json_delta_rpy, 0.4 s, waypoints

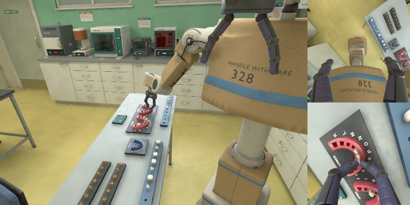R -120 -701 54, 2 -22 -98, -6 97 -22, 0, tips 0 -7 145, 0 8 146. L 281 -43 575, 0 0 -100, 0 -100 0, 126, tips 0 75 146, 0 -74 147. Base. Camera 684 73 679, -66 -59 -46, -66 75 -3

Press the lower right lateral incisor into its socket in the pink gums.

{"right": {"position": {"x": 0.1, "y": 1.4, "z": -16.4}, "rotation": {"roll": -0.1, "pitch": 0.1, "yaw": 0.0}, "thumb": {"thumb_x": 0.0, "thumb_y": 23.1, "thumb_z": -14.1}, "index": {"index_x": 0.0, "index_y": -37.9, "index_z": -27.0}}, "left": {"position": {"x": 0.3, "y": 2.1, "z": 0.0}}, "base": {"forward": 0.1, "left": 0.0, "turn_left": 0.0}}
